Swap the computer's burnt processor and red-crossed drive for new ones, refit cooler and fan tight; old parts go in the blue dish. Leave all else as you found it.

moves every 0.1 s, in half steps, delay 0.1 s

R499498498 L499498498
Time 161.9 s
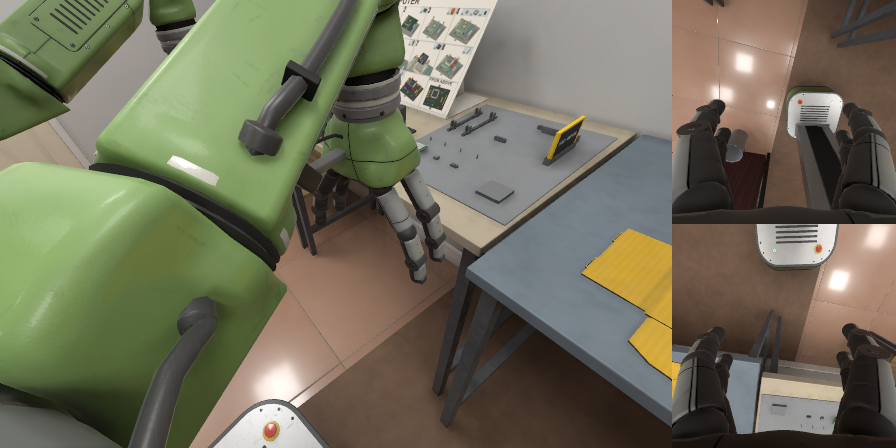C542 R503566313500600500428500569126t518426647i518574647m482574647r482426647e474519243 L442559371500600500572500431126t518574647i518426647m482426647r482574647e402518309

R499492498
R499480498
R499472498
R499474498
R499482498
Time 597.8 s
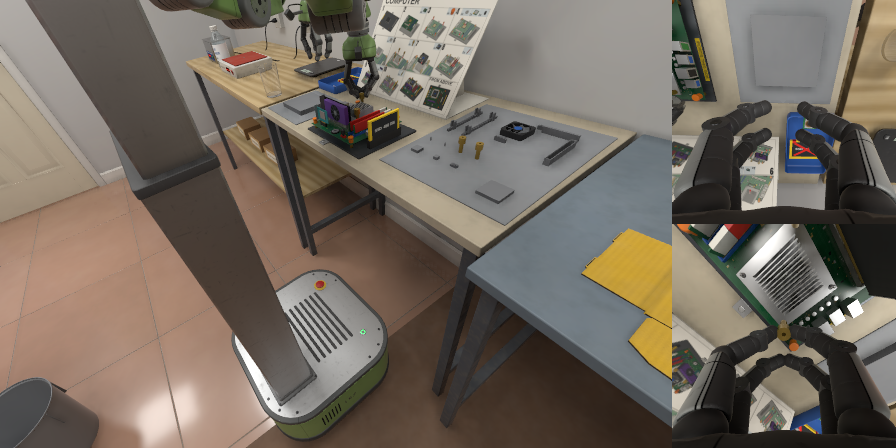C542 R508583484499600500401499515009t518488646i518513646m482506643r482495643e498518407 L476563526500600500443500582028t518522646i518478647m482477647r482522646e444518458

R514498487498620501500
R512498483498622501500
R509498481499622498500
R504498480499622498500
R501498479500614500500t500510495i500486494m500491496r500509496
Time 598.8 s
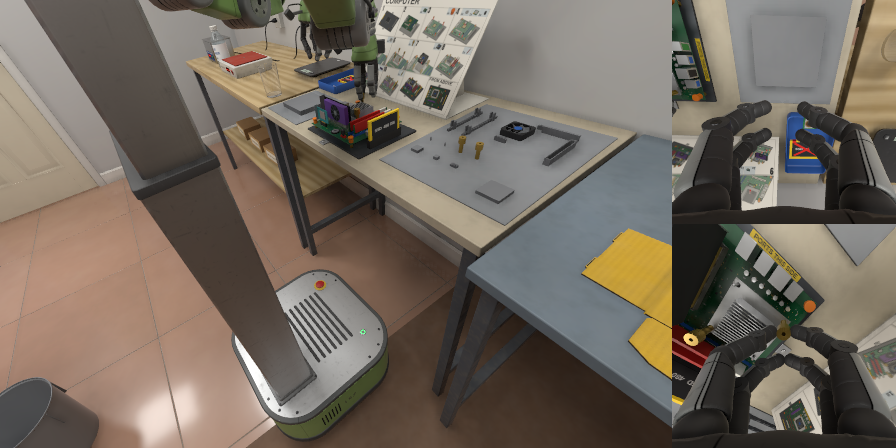C542 R512583479500600500523500597013t518486647i518515647m482508644r482493644e499523403 L476563526500600500443500582028t518522646i518478647m482477647r482522646e444518458

Rt500497500i500503500m500503500r500497500
hold
R498498496m500505501r500495501
Rm500506502r500493502
R499498498500492500500m500506502
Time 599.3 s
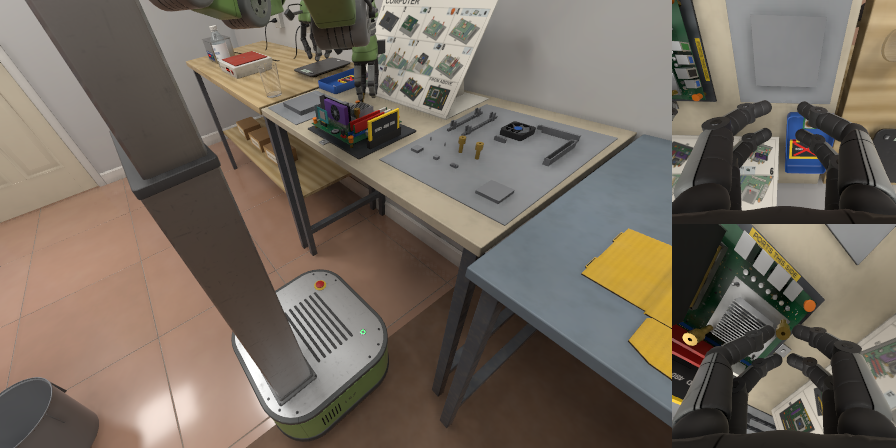C542 R512583479500600500523500597019t518482647i518518647m482511644r482489644e499523403 L476563526500600500443500582028t518522646i518478647m482477647r482522646e444518458

R500498504500450500500t500499500r500495502
R499498512500406500500i500501500m500503501r500497501
R496498515500384500500
R492498515501380502500
R489498514503378501500
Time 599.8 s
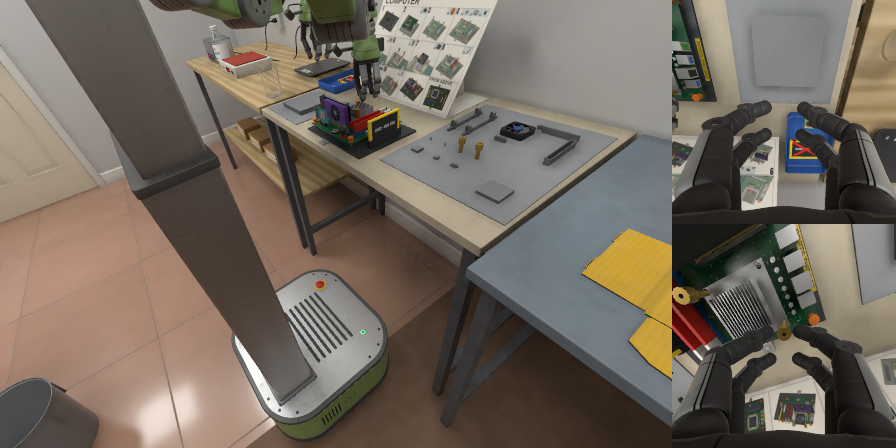C542 R512583481500600499468501595021t518481647i518518647m482518646r482482647e499521405 L476563526500600500443500582028t518522646i518478647m482477647r482522646e444518458

R487496510503380501500
R485498505502380499500
R483498501502380499500
R481498498500378500500
R482498495500378500500
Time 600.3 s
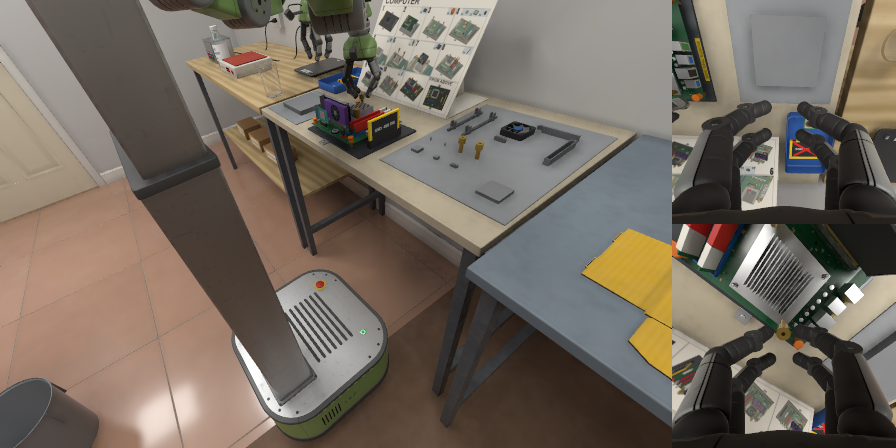C542 R508583484500600500401500513021t518481647i518519647m482518646r482482647e497518408 L476563526500600500443500582028t518522646i518478647m482477647r482522646e444518458

R482498491500378500500
R485500487501380502500
R488498484501380502500
R489498481502378499500
R492498479502378499500
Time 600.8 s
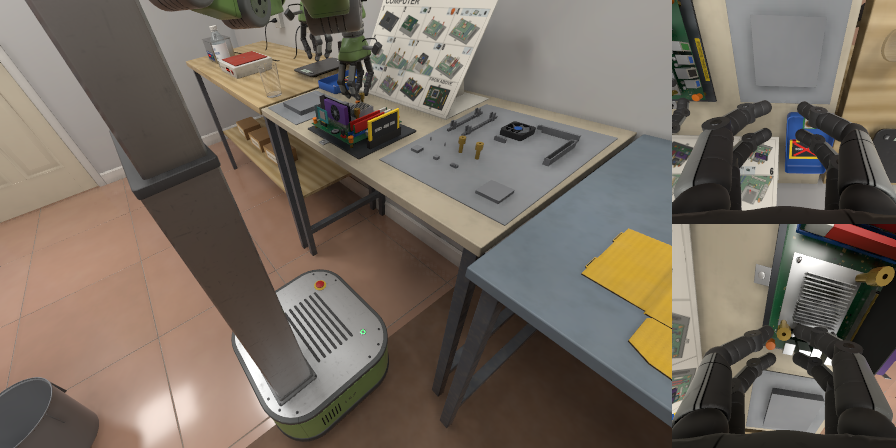C542 R504583482499600500444499417021t518481647i518519647m482518646r482482647e496518406 L476563526500600500443500582028t518522646i518478647m482477647r482522646e444518458

R497500479500378500500
R503498479500380500500
R506498480501380502500
R509498482501378502500
R513500485500378500500t500503500i500497500m500498500r500502500
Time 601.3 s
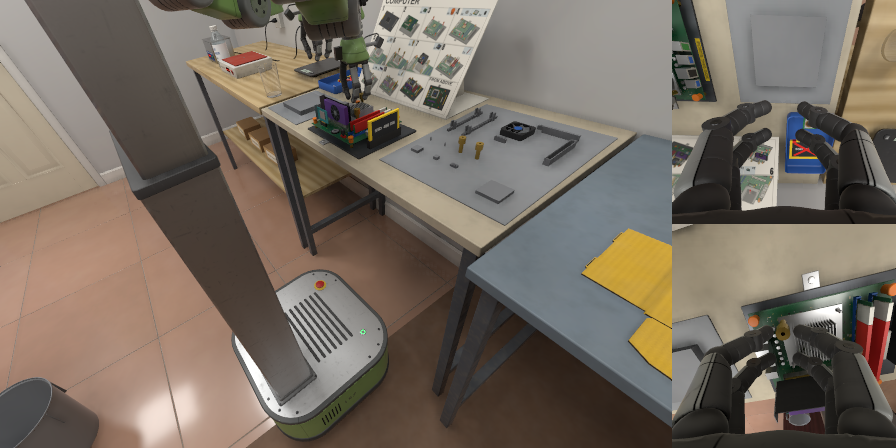C542 R504583478500600500549500413021t518481647i518519647m482518646r482482647e495519401 L476563526500600500443500582028t518522646i518478647m482477647r482522646e444518458

R516500488502378499500t500504498i500494498m500495498r500506498
R515498491502388499500t500502500i500498500m500498500r500502500
R510498493500430500500t500504500i500496500m500496500r500504500e504482500 Le501502502
R503498496500474500500i500497501r500503501
Rt500500499i500499500m500501500r500501500
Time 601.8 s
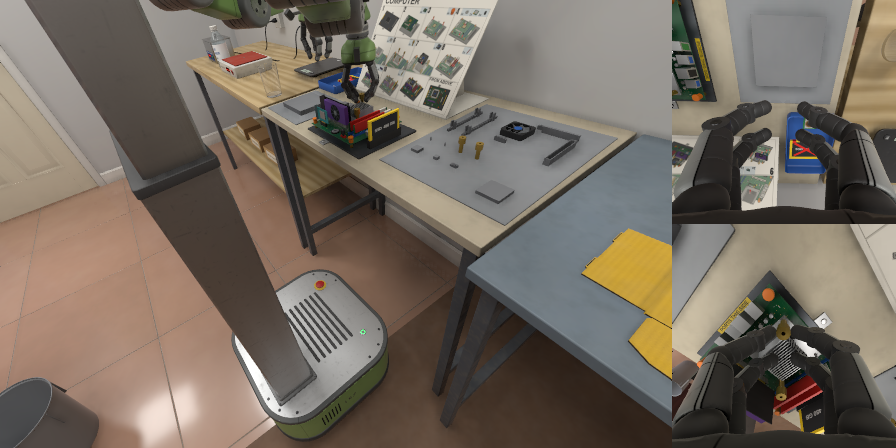C542 R507583475500600500600500491014t518485646i518515646m482515646r482485646e496517399 L476563526500600500443500582028t518522646i518478647m482477647r482522646e444518458

Rt500505498i500493497m500494498r500506497
Rt500510496i500485493m500487494r500513494
Rt500513495i500481491m500483492r500516492
R499498498500508500500
R491498500500550500500t500513495i500481492m500489495r500511495
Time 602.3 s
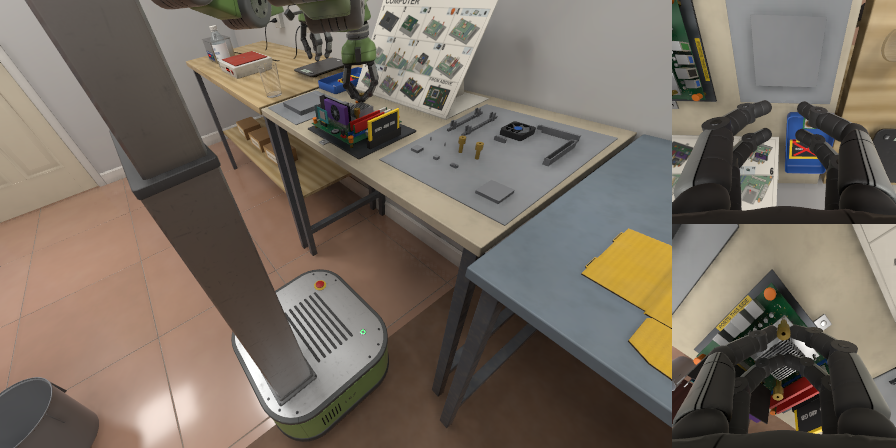C542 R507583475500600500600500492010t518487646i518513646m482506643r482494643e496516399 L476563526500600500443500582028t518522646i518478647m482477647r482522646e444518458

R486498502500594500500
R485498505500616500500
R486498509500620500500
R488498512500620500500
R492498515500622500500
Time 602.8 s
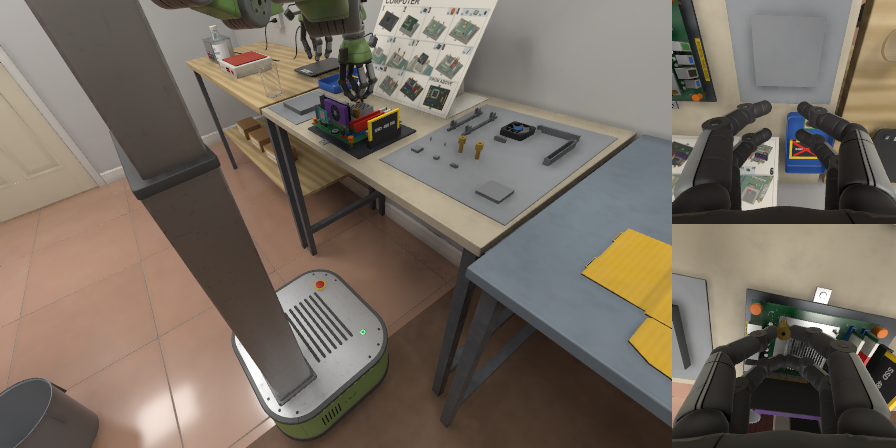C542 R504583477499600500565500424009t518487646i518513646m482506643r482495643e495518400 L476563526500600500443500582028t518522646i518478647m482477647r482522646e444518458

R496498515500622500500
R501498515500622500500
R505498515500622500500
R509498514500622500500
R511498510500620500500
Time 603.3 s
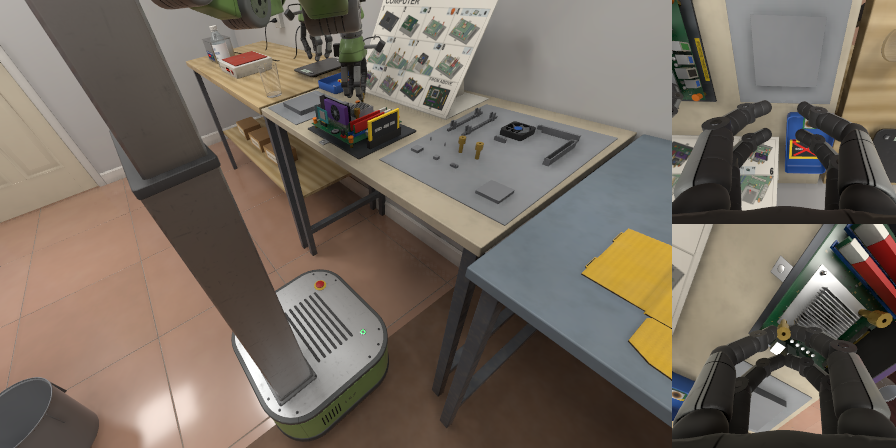C542 R504583482499600500461500408009t518488646i518513646m482506643r482495643e495518405 L476563526500600500443500582028t518522646i518478647m482477647r482522646e444518458

R515498508500620500500
R516498506500622500500
R518498500500622500500
R518498496498620501500
R516498492498622501500
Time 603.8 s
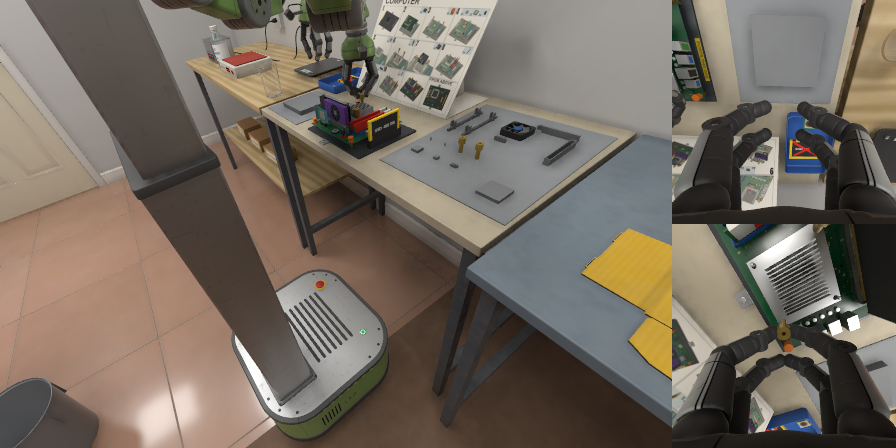C542 R507583485499600500400500494009t518488646i518513646m482506643r482495643e497517407 L476563526500600500443500582028t518522646i518478647m482477647r482522646e444518458

R515498489499622498500
R513498485499622498500
R511498481500622500500
R509498481500622500500
R503498479500620500500
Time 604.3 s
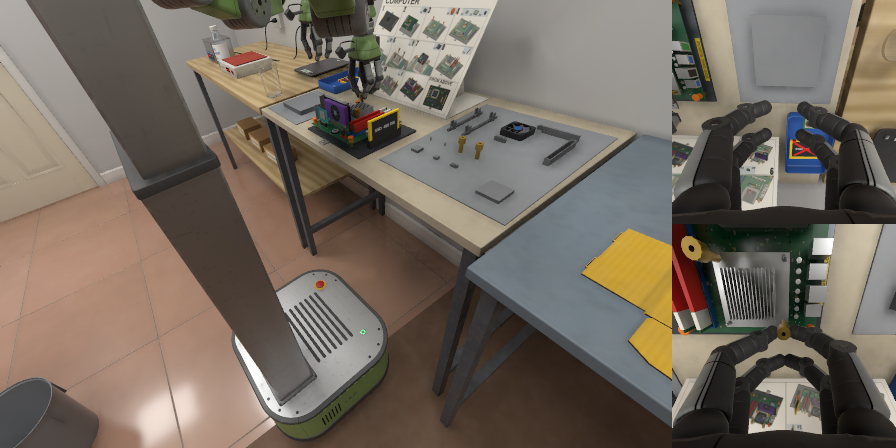C542 R512583482500600500450500587009t518488646i518513646m482506643r482495643e499520406 L476563526500600500443500582028t518522646i518478647m482477647r482522646e444518458

R500498480500612500500t500509496i500485494m500492497r500508497
R499498487500570500500t500503499i500495498m500497499r500503499
R499498494500518500500t500499500i500501500m500501500r500499500
R500498504500454500500t500499500i500501500
R499498512500406500500t500498500i500501500m500502500r500498500
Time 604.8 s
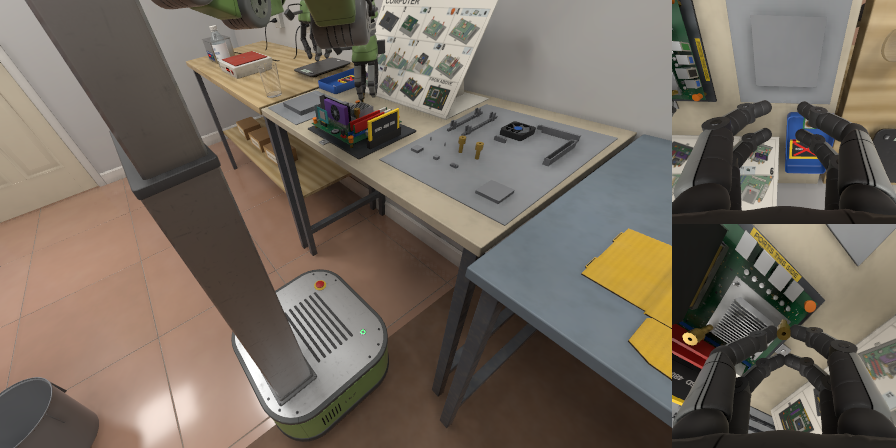C542 R512583479500600500521500598012t518487646i518514647m482507644r482494644e499523403 L476563526500600500443500582028t518522646i518478647m482477647r482522646e444518458

R496498515500384500500t500498500i500502500m500502500r500498500
R492498515500378500500t500497500i500503500m500503500r500497500
R489498514501378502500r500497500
R487498510503378501500m500505502r500494502
R485498505503380501500m500506502r500493502
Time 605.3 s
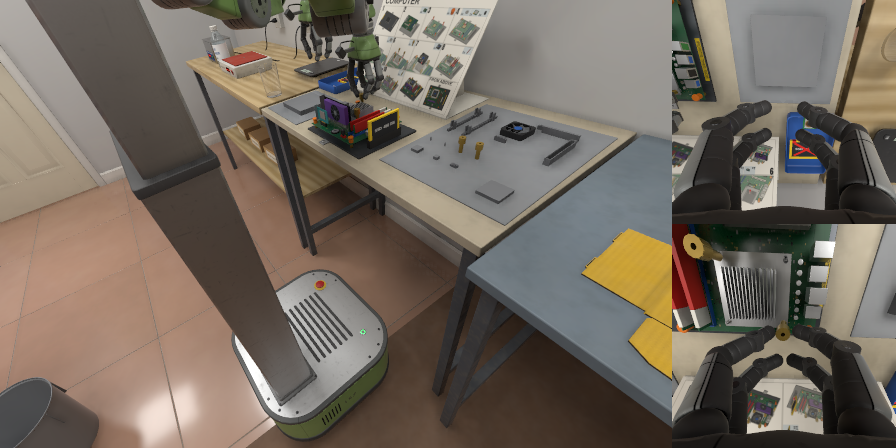C542 R511583483499600499430500571019t518483647i518518647m482510644r482491644e499519407 L476563526500600500443500582028t518522646i518478647m482477647r482522646e444518458

R483498501502380499500t500499500m500506502r500494502
R481498498500380500500r500496502
R481498493500378500500m500503501r500497501
R482498491502378499500
R485498487503378501500
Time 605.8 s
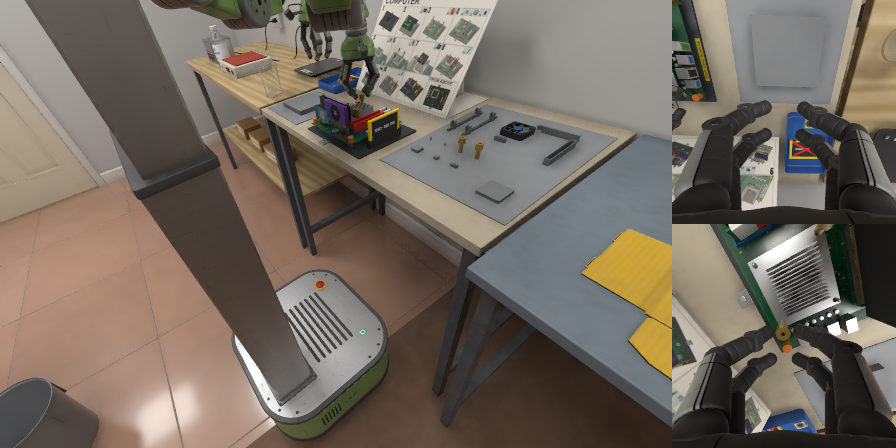C542 R506583484499600499405499469021t518481647i518518647m482517646r482483647e497517408 L476563526500600500443500582028t518522646i518478647m482477647r482522646e444518458

R488498484500380500500
R489498481500378500500
R493498481500380500500
R498500481501380502500
R501500479501380502500
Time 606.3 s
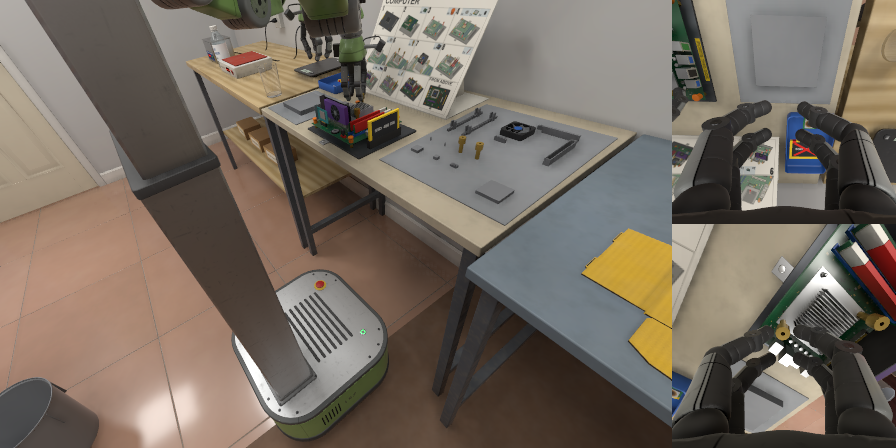C542 R503583481500600500485500401021t518481647i518518647m482518646r482482646e495518404 L476563526500600500443500582028t518522646i518478647m482477647r482522646e444518458

R506500480502378499500
R509498482502378499500
R512498483500378500500t500503500i500498500m500498500r500502500
R516498488500378500500t500504499i500494498m500495499r500505499
R515500491500386500500t500502500i500497500m500498500r500502500
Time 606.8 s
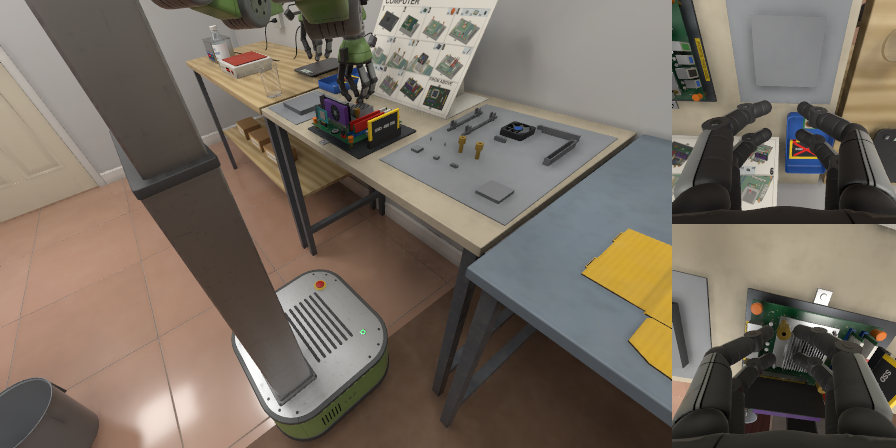C542 R505583476500600500582500443020t518482647i518518647m482518646r482482646e496518400 L476563526500600500443500582028t518522646i518478647m482477647r482522646e444518458

R511498495500428500500t500505500i500495500m500496500r500504500
Rt500502500i500501500m500499500r500501500
Rt500503498i500494497m500494498r500506498
Rt500508496i500487494m500488495r500512495
Rt500512494i500481492m500483492r500517492
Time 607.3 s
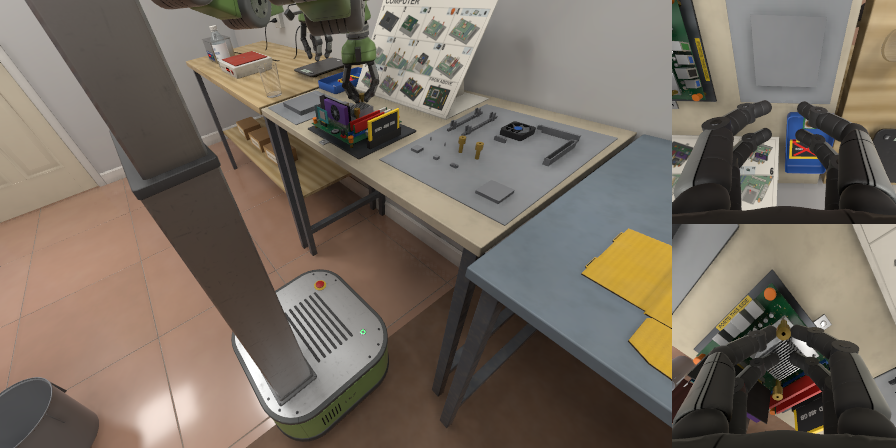C542 R507583476500600500600500493013t518486646i518515646m482513646r482487646e496517399 L476563526500600500443500582028t518522646i518478647m482477647r482522646e444518458

Rm500488494
Rt500512495m500490495
Rm500490496
hold
R496496497
hold
R499496498
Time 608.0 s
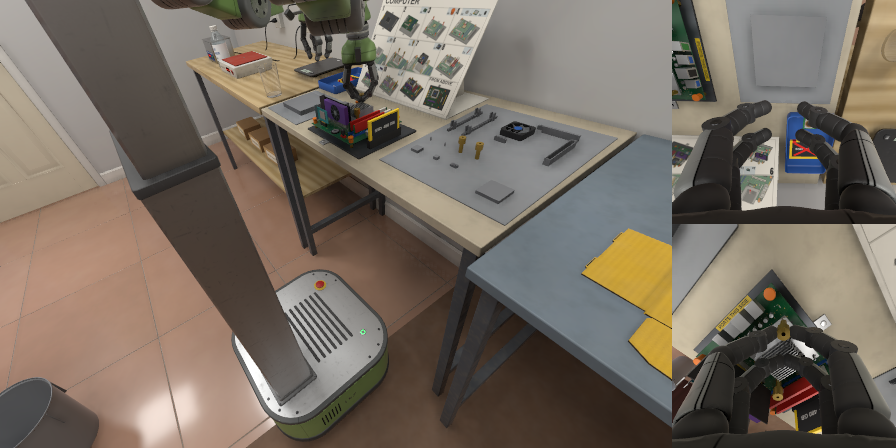C542 R507583476500600500600500492010t518487645i518513646m482506643r482494643e496517399 L476563526500600500443500582028t518522646i518478647m482477647r482522646e444518458

hold
hold
R491496500500550500500e499496503
R486496502500598500500e495502504
R483496506500618500500e494504507
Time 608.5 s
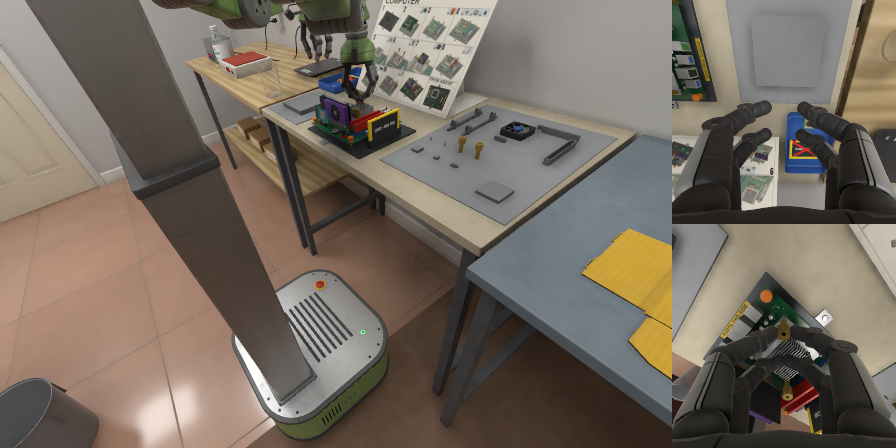C542 R506583476500600499595500469010t518487646i518513646m482506643r482494643e496517399 L476563526500600500443500582028t518522646i518478647m482477647r482522646e444518458

R485496509500620500500e496502511
R488496512500622500500
R492496515500622500500
R496496515502622499500
R499496516501622497500
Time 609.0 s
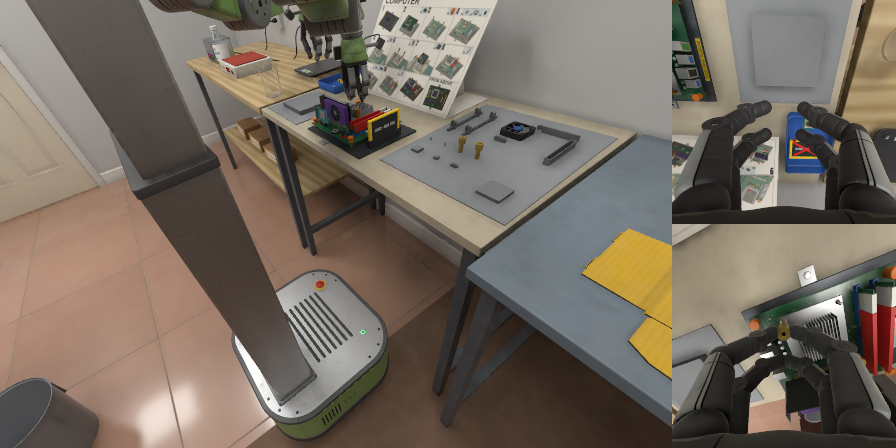C542 R503583479499600499515500401010t518487646i518513646m482506643r482494643e495518402 L476563526500600500443500582028t518522646i518478647m482477647r482522646e444519458

R502496514499622498500
R507496514500620500500
R511496510500620500500
R515496508500622500500
R516496506500622500500
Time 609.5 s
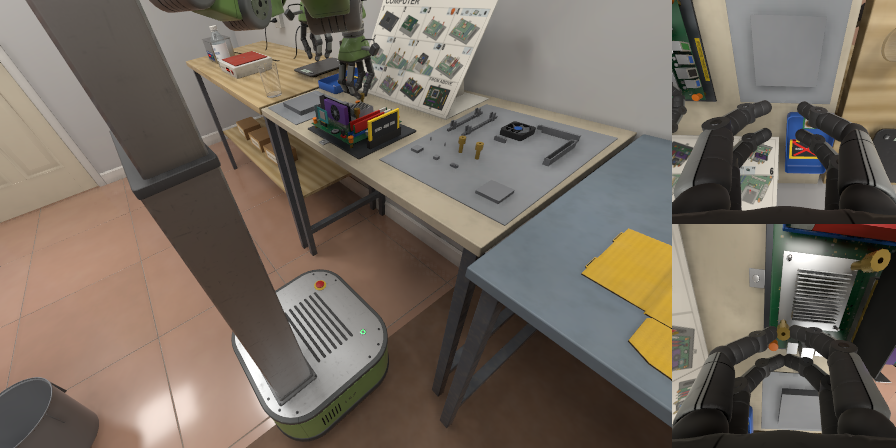C542 R505583484499600500419499442010t518487646i518513646m482506643r482494643e496518406 L476563526500600500443500582028t518522646i518478647m482477647r482522646e444519458

R516496501499622498500
R518496496499622498500
R516496492500622500500
R515496489500620500500
R514496487500620500500
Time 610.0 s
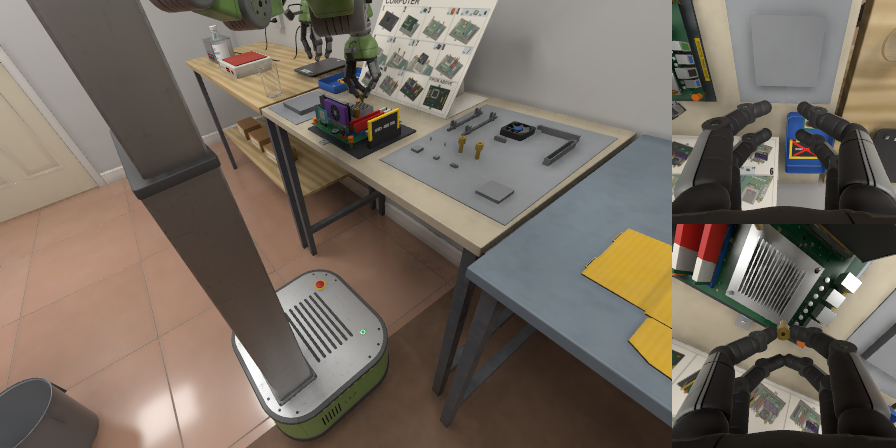C542 R510583484499600500412499548010t518487646i518512646m482506643r482494643e498519407 L476563526500600500443500582028t518522646i518478647m482477647r482522646e444519458

R511496481498622501500
R509496481498622501500
R503498479500622500500
R500498480500612500500t501509497i500486495m500492497r500508497
R498496486498572501500t500503499i500495498m500497499r500503499
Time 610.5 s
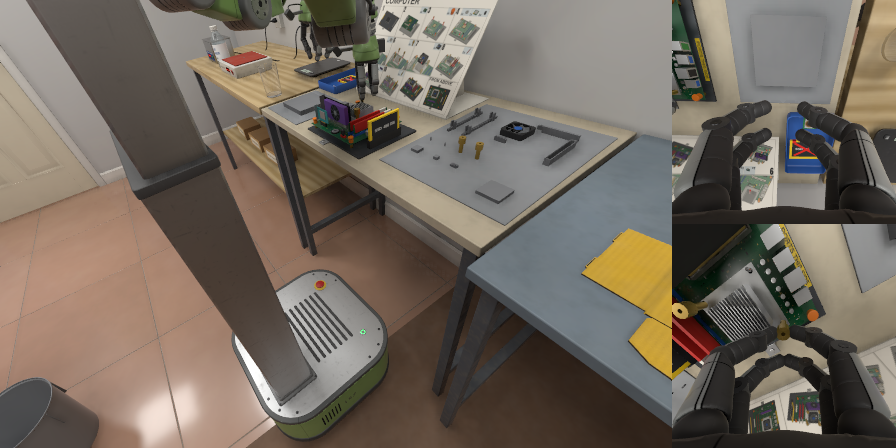C542 R512583480500600501503499600010t518487646i518513646m482506643r482494643e499523404 L476563526500600500443500582028t518522646i518478647m482477647r482522646e444519458

R499496494498518501500t500499500i500501500m500501500r500499500
R498498505500454500500i500501500m500501500
R499498512502406499500t500498500i500501500m500502500r500498500
R496498515502382499500t500498500i500502500m500502500r500498500
R493498514500378500500m500502500
